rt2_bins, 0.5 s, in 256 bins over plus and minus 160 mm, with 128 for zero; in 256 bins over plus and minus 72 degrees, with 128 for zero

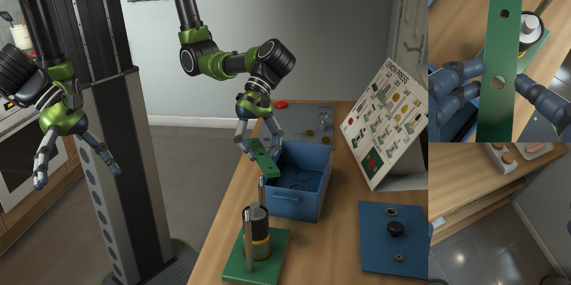R 455 -356 333, 67 -24 -71, 1 -95 32, 126, tips 0 -75 146, 12 74 147, -12 74 147. L 559 36 230, 40 -30 -86, -53 -85 5, 26, tips 0 21 145, 12 -22 146, -12 -22 146. Base. Camera 1102 -579 707, -67 58 -47, 69 72 -9

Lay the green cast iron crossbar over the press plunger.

0 128 128 128 128 128 128 0 128 128 128 128 128 128 128 128 128 149 67 125 128 128 92 232 128 128 128 128 128 128 128 128 128 128 128 128
